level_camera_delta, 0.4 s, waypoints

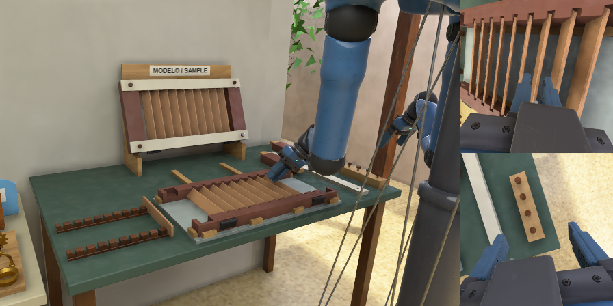R 675 376 1466, -22 85 47, 90 0 43, 94. L 183 484 1296, -66 75 -2, 67 60 44, 19. Base. Camera 558, 2 30 96, 100 -5 0

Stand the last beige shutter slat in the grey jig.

R500500500 L363494412515500477500 B500500500
